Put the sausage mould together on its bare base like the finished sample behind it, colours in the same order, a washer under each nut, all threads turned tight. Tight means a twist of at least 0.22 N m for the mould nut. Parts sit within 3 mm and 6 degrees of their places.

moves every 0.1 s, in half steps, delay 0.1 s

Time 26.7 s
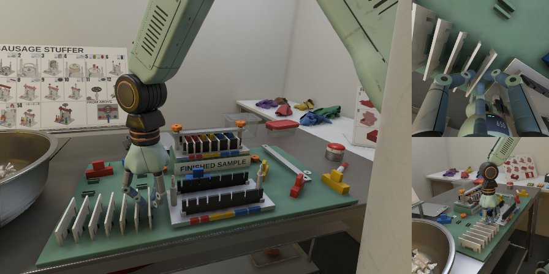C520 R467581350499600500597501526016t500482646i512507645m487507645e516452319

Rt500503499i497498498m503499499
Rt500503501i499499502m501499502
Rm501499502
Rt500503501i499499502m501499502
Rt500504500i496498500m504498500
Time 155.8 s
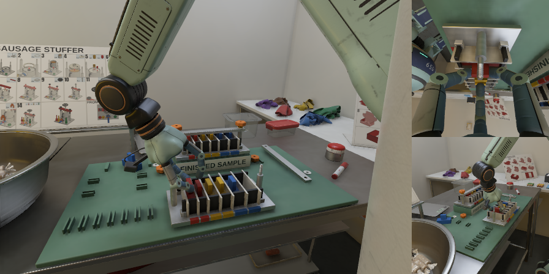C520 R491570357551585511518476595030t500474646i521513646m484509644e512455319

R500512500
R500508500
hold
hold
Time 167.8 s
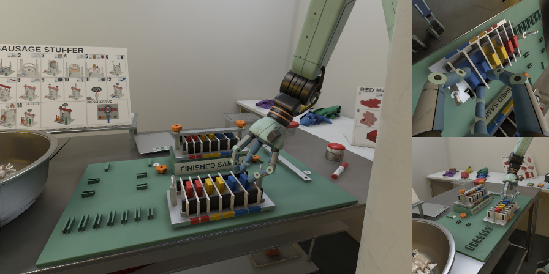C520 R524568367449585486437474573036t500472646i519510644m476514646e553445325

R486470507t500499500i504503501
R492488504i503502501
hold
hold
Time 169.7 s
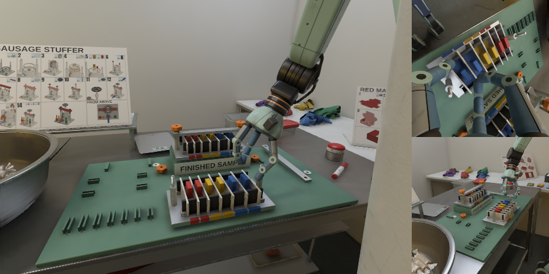C520 R522563368450585486436474572032t500440647i506498639m495498639e552442319

R454484524512498492500
R428486537517496486500
R412494544520496482500
R405498549521494484500
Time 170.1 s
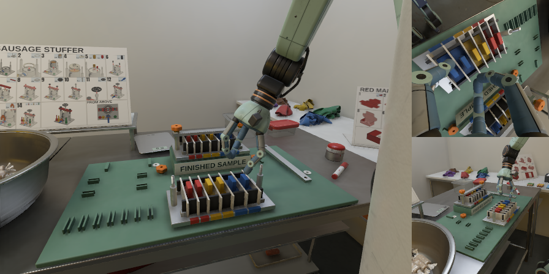C520 R513560373455589492433473569032t500440647i506498639m495498639e549442317

R407500550521494484500
R407500550522496482500
R405500549522496482500i487498493
R405500549521494484500
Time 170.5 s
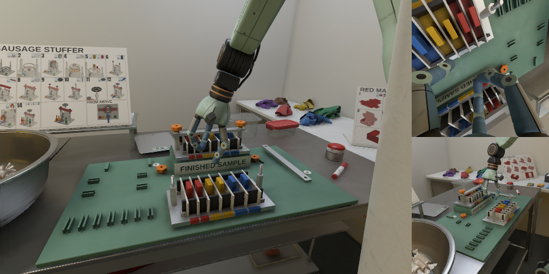C520 R493560384468595505426472562032t500440647i506498639m495498639e540444320

R405502549522494482500
R405504549521494481500
R405504549520494482500
R407506550520496482500
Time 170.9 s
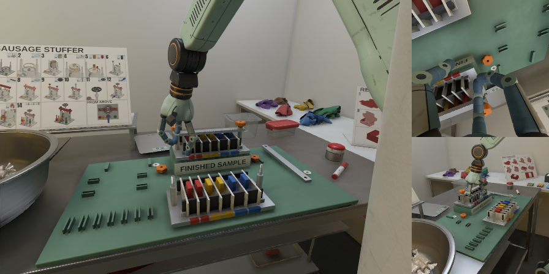C520 R472561395482597518420475554032t500440647i505498639m495498639e527451326

R411512551521496481500
R414524554518496481500
R420538556517496483500
R439556556514496486500
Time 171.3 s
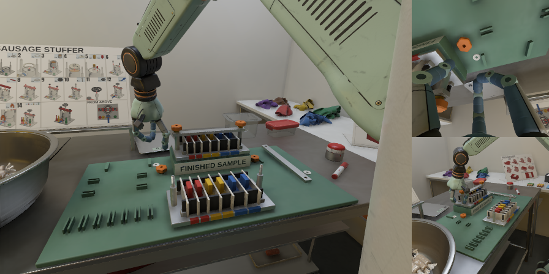C520 R452564407495595531415480548032t500440647i505498639m495498639e511464333

R455566551510496490500
R477562538
R493552525
R503528513503500500500
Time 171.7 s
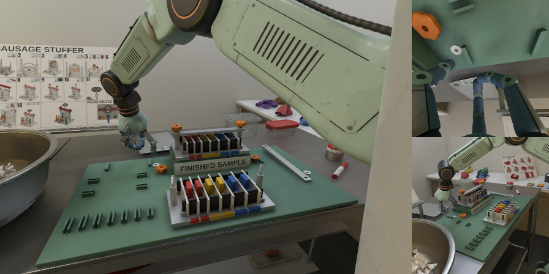C520 R442576417502593537412484545032t500440647i505498639m495498639e500482340

R503512503
R501502498
hold
R502500501
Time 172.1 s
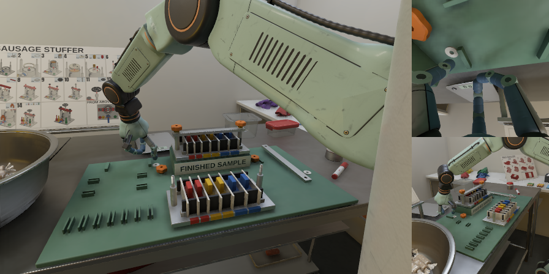C520 R442580418502592538412483544032t500440647i505498639m495498639e499484341

hold
hold
R501510498
R500520497498500499500
R500522497
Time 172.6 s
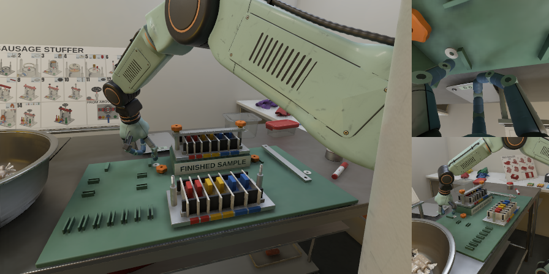C520 R442581418502592538412483545032t500440647i505498639m495498639e499485341

R500520497
R502512494
R503502487
R501500477
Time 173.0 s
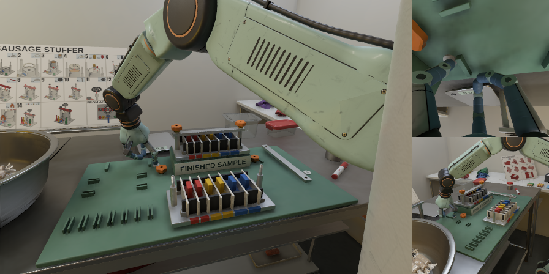C520 R442585417502593538412484545031t500441647i505498639m495498639e498486341

R497500472t500497500
R486502473t500495500
R474500478t500494500
R469500485t500495500
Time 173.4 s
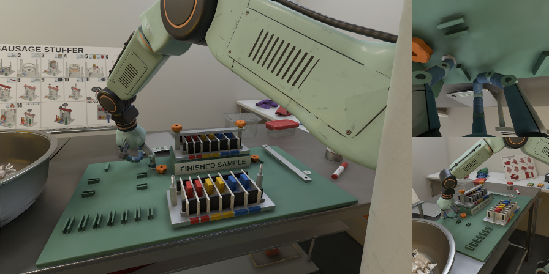C520 R440585412502593538412484544034t500437647i505498639m495498639e498484339

R465502489t500498500
R462502490t500503500
R464502491t500508500
R465502492t500511499
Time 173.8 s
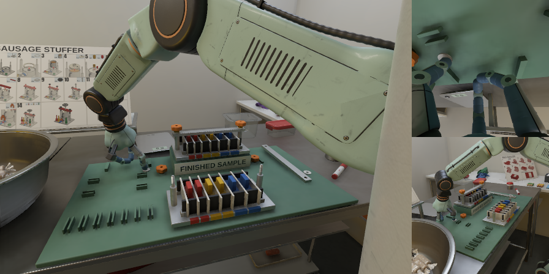C520 R433585409503593538412484545035t500435647i505498639m495498639e494487337

R469500493t500512499
R477500494t500507500
R484500495t500499501
R491500498t500494501
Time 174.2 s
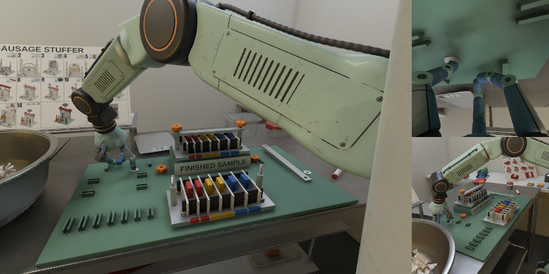C520 R427585407503593538412484545027t500447646i505498639m495498639e490492336

R497498500
R500484500t500493500
R500472500t500494500
R500478500t500498500
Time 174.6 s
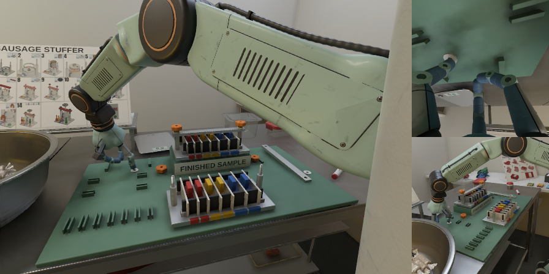C520 R426582407502593538412484545033t500439647i505498639m495498639e490492336

Rt500502500
hold
hold
hold
R504478501
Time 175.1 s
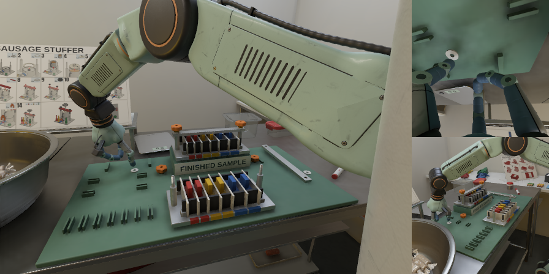C520 R426581407502593538412484545032t500440647i505498639m495498639e490490336

R507458501
R511454499500498500500
R513462500
R507476501
